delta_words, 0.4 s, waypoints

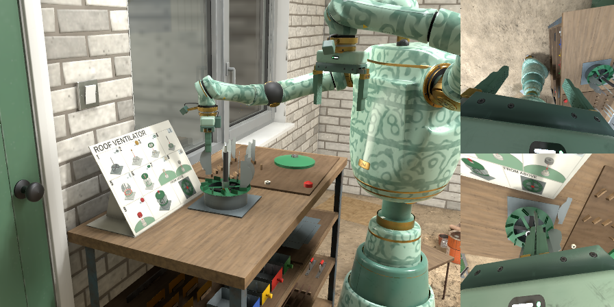R -77 429 1535, 0 100 1, 0 -1 100, 1. L 259 188 1080, 0 100 0, -69 0 72, 110. Base. Camera 621, 0 28 96, 100 0 0

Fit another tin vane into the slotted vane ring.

R left 1 down 6 away 1 tipaway 0 close 1 L right 0
